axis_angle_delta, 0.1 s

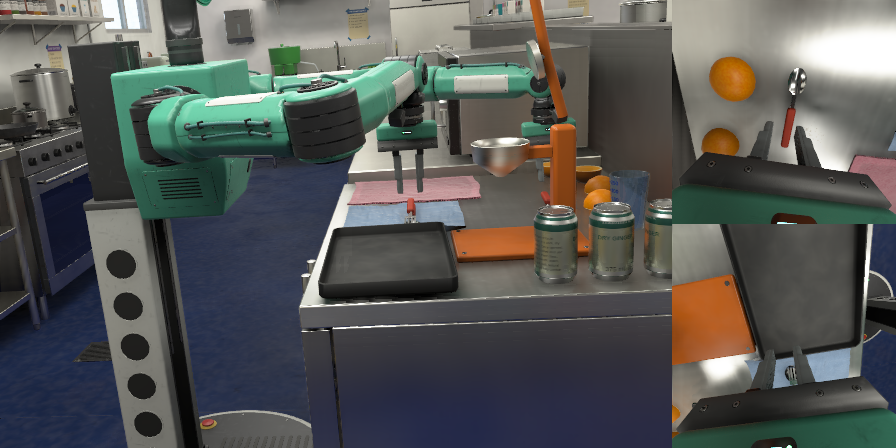R 501 -150 117, 0 0 -100, -100 0 0, 26. L 818 107 65, 5 -1 -100, -99 10 -5, 32. Base. Camera 490 -1461 408, -10 96 -26, 99 8 -8

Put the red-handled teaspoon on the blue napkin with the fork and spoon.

right position: 0.0 0.0 0.0
left position: -0.2 0.0 -0.5; rotation: -0.14 0.73 0.67 0.4
base: 0.0 0.0 0.0
